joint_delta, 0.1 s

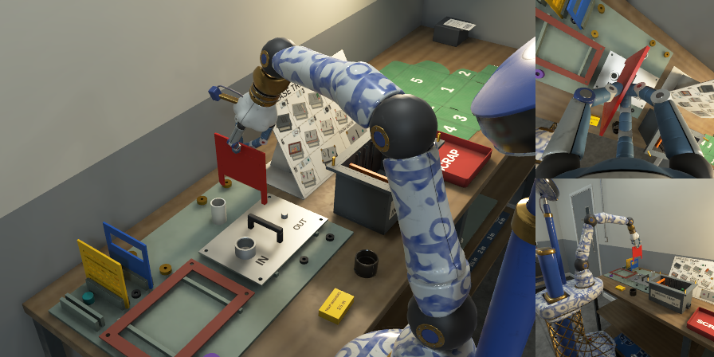R joints -4 15 -24 86 16 59 65, 586 -115 351, 41 1 -91, 2 -100 0, 1, tips 0 -11 146, 6 4 145, -5 4 145. Torso joints 578. Base. Camera -134 716 1057, 50 -64 -59, -79 -61 -1

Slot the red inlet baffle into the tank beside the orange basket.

R558499488500527516425504t500515492i484490488m516489487 B500500500
